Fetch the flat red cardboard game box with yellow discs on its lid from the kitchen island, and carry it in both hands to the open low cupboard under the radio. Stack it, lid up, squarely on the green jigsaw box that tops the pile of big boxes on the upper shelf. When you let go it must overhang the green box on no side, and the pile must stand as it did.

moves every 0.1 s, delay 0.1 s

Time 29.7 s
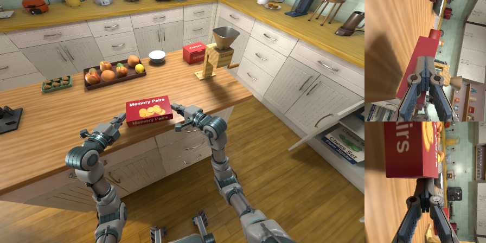C553 R491615359430521568494403524000e551673292 L436613344525522594493403524000e428673259 E485553

Re490508517 L509496501e498507519
Re490508517 Le498507519
Re489507517 Le499507519
Re489507516 L509497500e499506519
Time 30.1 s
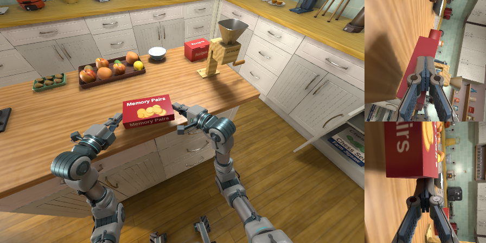C553 R494603347430521568494403524000e551664288 L439601333525521594493403524000e429664256 E485553

Re489506515 Le499506517
R492496495e491505512 Le500504514
Re493504508 L510496500e501503511
R492497495501497501500e494504506 Le502503509
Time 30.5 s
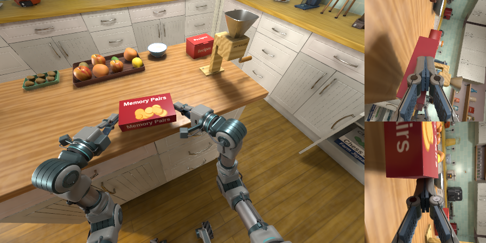C553 R496595340430521568494403524000e550658287 L441593326525521594493403524000e429658255 E485553

Re494504505
L509499501
Re496502502 Le503503503
hold
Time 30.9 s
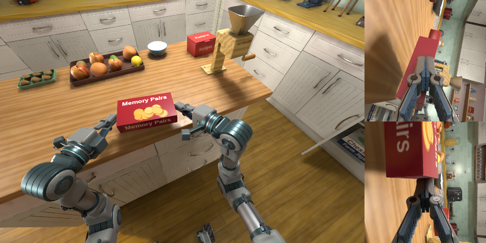C553 R496592337429521568494403524000e550656286 L441590323525521595493403523000e430656254 E485553

hold
hold
L509498500
L508498501
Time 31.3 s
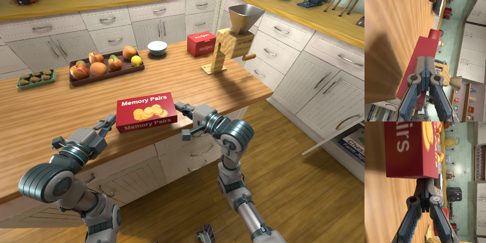C553 R496591337429521568494403524000e550656286 L441590323525521595493403523000e430656255 E485553

hold
B500500498
B501498492
L509498500 B501495483
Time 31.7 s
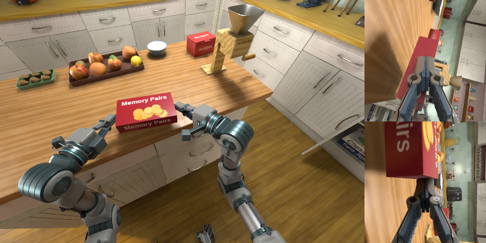C553 R496591337429521568494403524000e550656287 L441590323525521594493403523000e430656254 E485553

B502492473
B503489463
B503487454
B503485446
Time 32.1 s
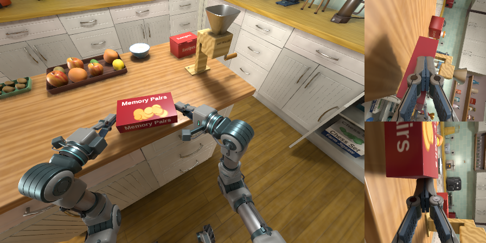C553 R497592337429521568494403524000e548656286 L442590323525521594493403524000e428655252 E485553

B504484439
B505482433
B505480428
B505479425
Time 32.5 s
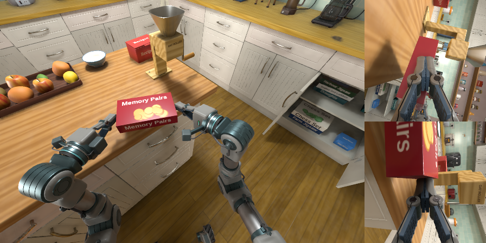C553 R497592337429521568494403524000e551656286 L442590323525521594493403523000e431655255 E485553

B505478422
B504478421
B504478421
B505479422
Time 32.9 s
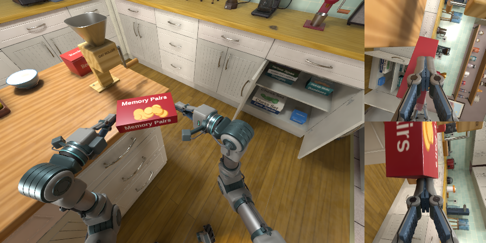C553 R496592337429521567494403524000e546656286 L441590323525521594493403523000e426656251 E485553

B505480425
B504480429
B504481434
B504483440
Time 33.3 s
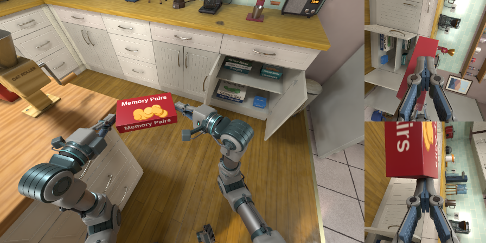C553 R496592337429521567494403524000e546656286 L441590323525521594493403523000e426656252 E485553

B504486447
B503488455
B502490464
B502493473
